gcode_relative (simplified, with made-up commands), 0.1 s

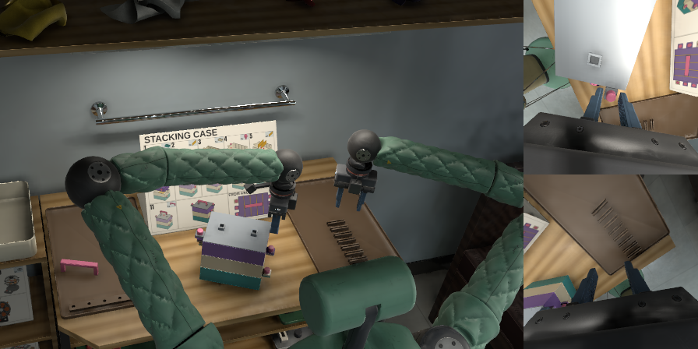R 611 -260 199, 0 0 -100, -43 -90 0, 49. L 597 -38 173, 0 0 -100, 90 -43 0, 28. Camera -627 538 1455, 71 -30 -64, -30 -95 11

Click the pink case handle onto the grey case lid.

T2 G91 G1 X0.6 Y1.0 Z9.7
